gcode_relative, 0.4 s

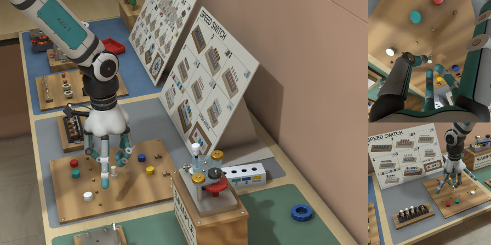R 555 176 855, 0 0 -100, 100 -8 0, 24, tips 0 -20 147, 113 -37 129, 12 16 147, -12 16 147, -110 -35 132. Camera 335 -1027 1642, 28 82 -50, 93 -35 -6

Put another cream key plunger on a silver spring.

G91 G1 X0.0 Y0.5 Z-17.8 A0.0 B0.0 C0.0 S6.2
M100 (thumb) 0.0 5.7 -0.9
M100 (middle) -3.8 -5.1 0.1
M100 (ring) 2.9 -4.8 0.0
